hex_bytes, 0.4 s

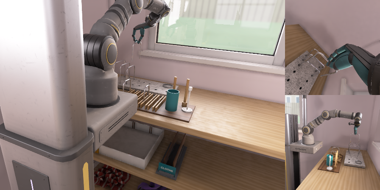R -21 115 1117, -9 99 11, -91 -13 39, 2, tips 13 32 104, 18 47 104, 4 46 102. Base. Camera 388, 2 37 93, 100 -6 0

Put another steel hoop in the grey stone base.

7E17D88D37F18247AFFFF800800800800800800800800800800800800
